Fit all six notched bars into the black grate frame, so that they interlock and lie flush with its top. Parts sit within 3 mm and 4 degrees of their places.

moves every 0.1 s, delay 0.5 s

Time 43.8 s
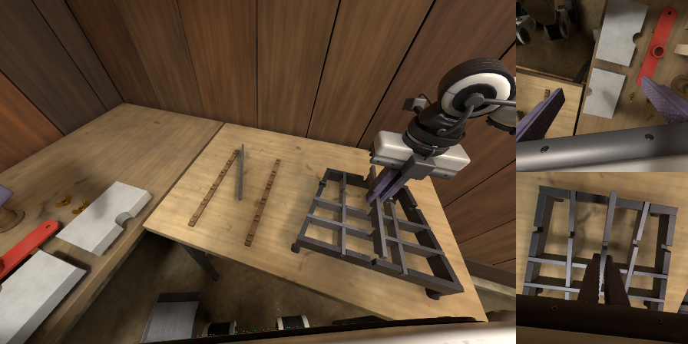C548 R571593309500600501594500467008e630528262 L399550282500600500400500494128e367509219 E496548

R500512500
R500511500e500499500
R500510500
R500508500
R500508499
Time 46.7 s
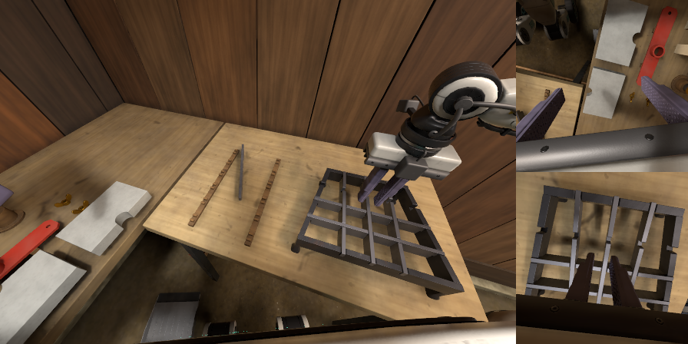C548 R568593310500600501595500468026e628527265 L399550282500600500400500494128e367509219 E496548

R441500526500493501500
R441500526501493501500
R441500526501493501500
R441502526501493501500
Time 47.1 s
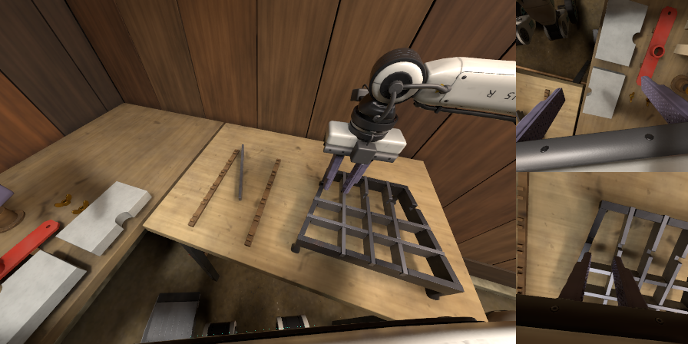C548 R548593320501600500597499476036e613522284 L399550282500600500400500494128e367508219 E496548

R442506526501493501500
R448517524501494501500
R457526521501495501500
R470526515501496500500
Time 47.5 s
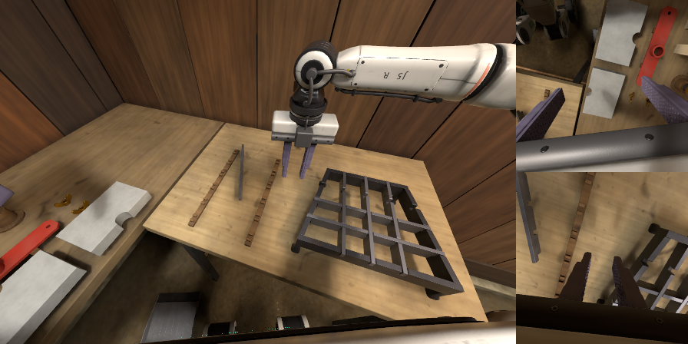C548 R522593331501600499599499487036e589521299 L399550282500600500400500494128e367509219 E496548

R482519510
R493510506502499501500
R499503502
R501500501
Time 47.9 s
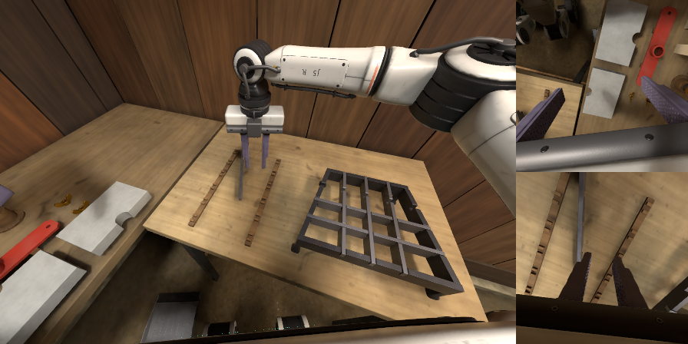C548 R497596342500600499600500497036e562525306 L399550282500600500400500494128e367508219 E496548

hold
R500501500
R500510500
R500520500
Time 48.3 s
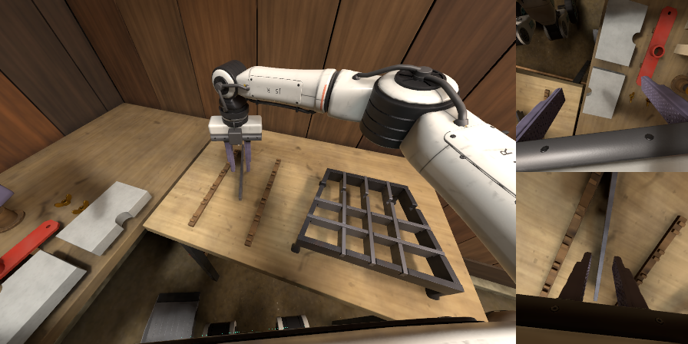C548 R487604346500600500600500501036e550531305 L399550282500600500400500494128e367509219 E496548

R500523500
R500520501
R500512500
hold
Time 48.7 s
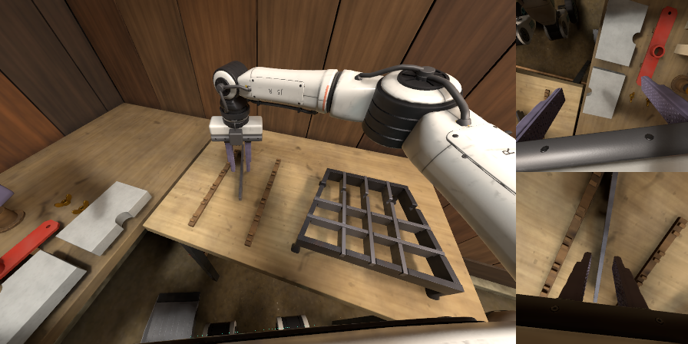C548 R487604347500600500600500501036e550531305 L399550282500600500400500494128e367509219 E496548

hold
R501500500500500500464
hold
hold
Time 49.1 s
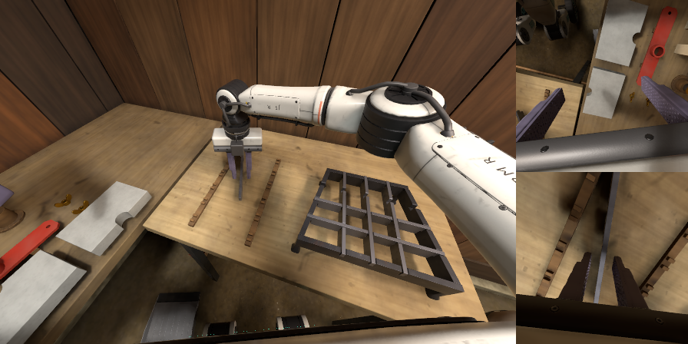C548 R487614347500600500600500501036e550536306 L399550282500600500400500494128e367509219 E496548

hold
hold
hold
hold
hold
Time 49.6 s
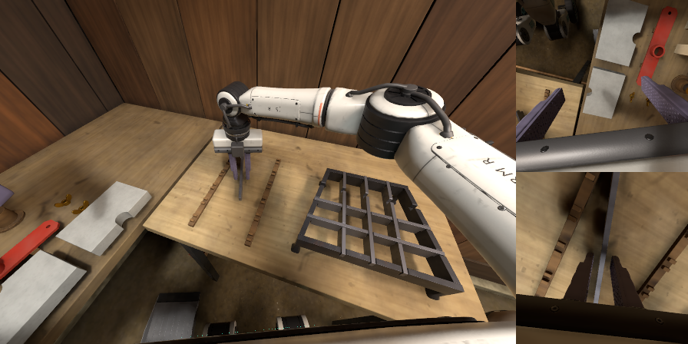C548 R488614347500600500600500501018e550536306 L399550282500600500400500494128e367509219 E496548

R500493500
R501484500
R505468499500498500500
R512456496500495500500
R525455491500490500500
R539462487500485500500e546476498
R551475483500481500500e556483495
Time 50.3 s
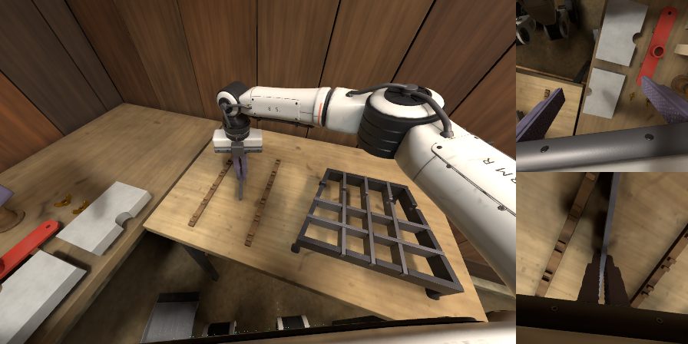C548 R488614346500600500600500501008e550536305 L399550282500600500400500494128e367509219 E496548

R557487481500479500500e561490490
R560495480500477500500e562497485
R561498479499477499500e560500480
R561499479499477499500e556502476
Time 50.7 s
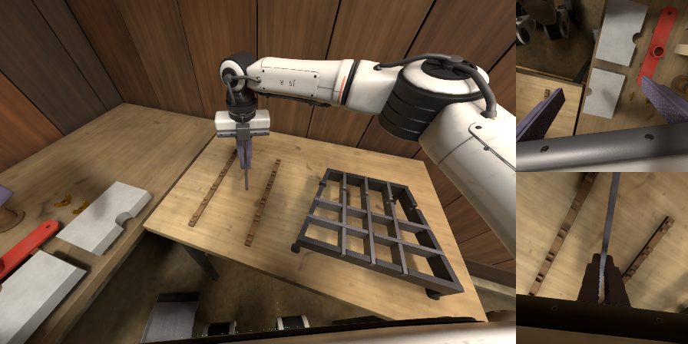C548 R494598345500600500600500509008e558527306 L399550282500600500400500494128e367509219 E496548

R561500479500477499500e554504471
R560500480500477500500e552506466
R560499480499477500500e548507462
R561499479499477500500e544508458
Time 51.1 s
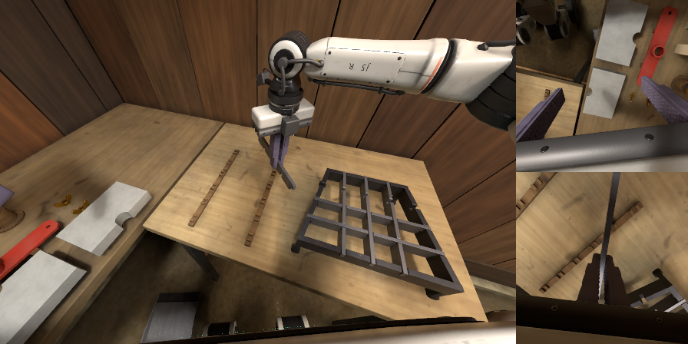C548 R514591338499600501593500536008e585522301 L399550282500600500400500494128e367509219 E496548

R560500479500477499500e540508455
R553501482500479499500
R545502485500483500500
R532504489499488500500
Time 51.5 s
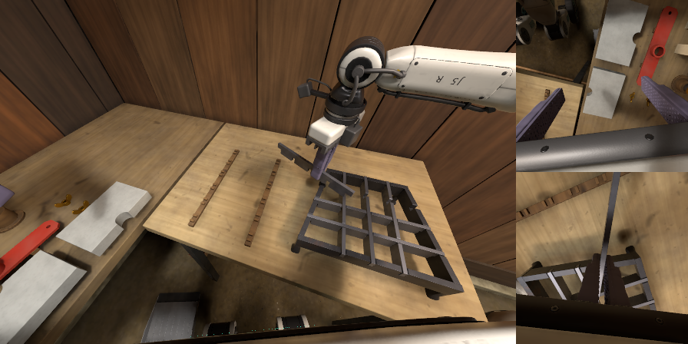C548 R544591327499600501572500569008e609524288 L399550282500600500400500494128e367509219 E496548

R519505493500493500500
R508503498500497499500
R502500500
hold
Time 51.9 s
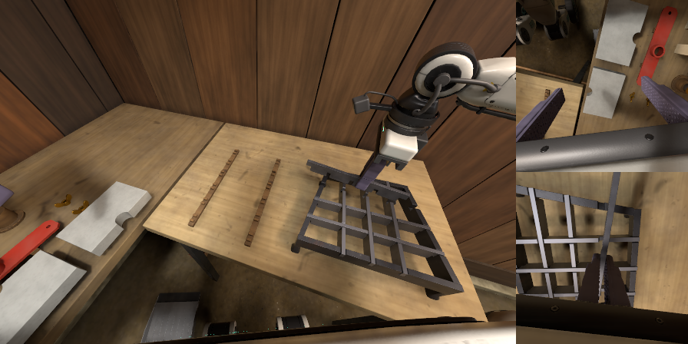C548 R569591318500600501545500589008e626527269 L399550282500600500400500494128e367509219 E496548

R500499500500500501500
hold
hold
R500502500
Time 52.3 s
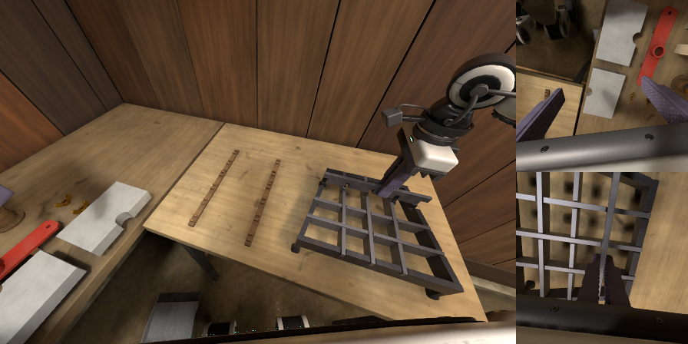C548 R579593315500600500533500594008e631530260 L399550282500600500400500494128e367509219 E496548

R500506500501500501500
R500510500
R500512500500500501500
R499511500500500501500
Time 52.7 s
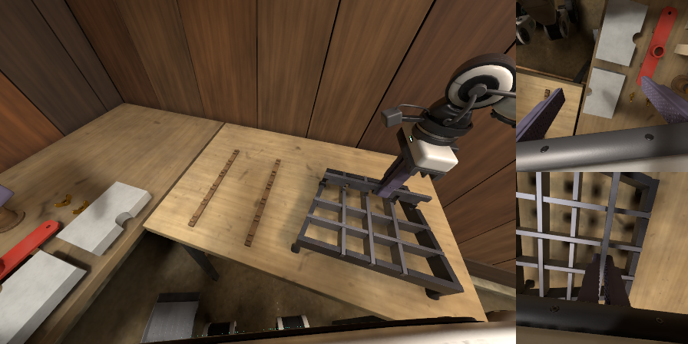C548 R579593315500600500533500594008e631530260 L399550282500600500400500494128e367509219 E496548

R500509499
R501506499
R501503500
R500504500
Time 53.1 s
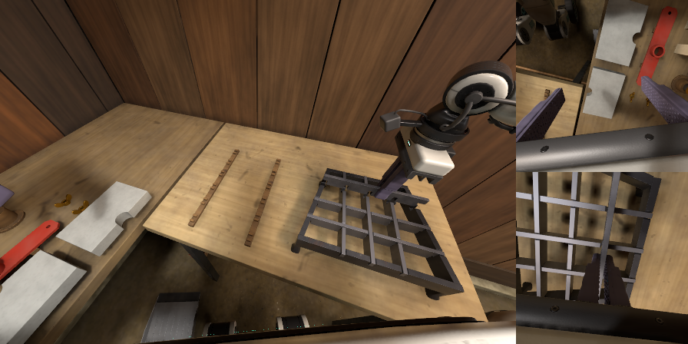C548 R579596315499600501533500594008e631531260 L399550282500600500400500494128e367509219 E496548

R500506500
R500506500500500499500
R500505500
R499503500
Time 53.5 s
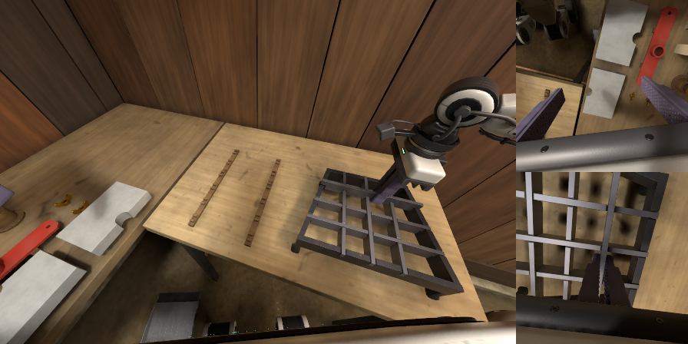C548 R579601315498600501533500594008e631532259 L399550282500600500400500494128e367509219 E496548

hold
hold
R500501500500500500518
hold
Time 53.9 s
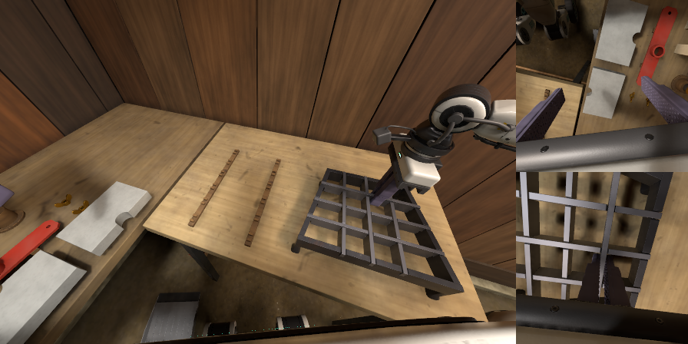C548 R579603315499600500533500594008e631533260 L399550282500600500400500494128e367509219 E496548

hold
hold
hold
hold
hold
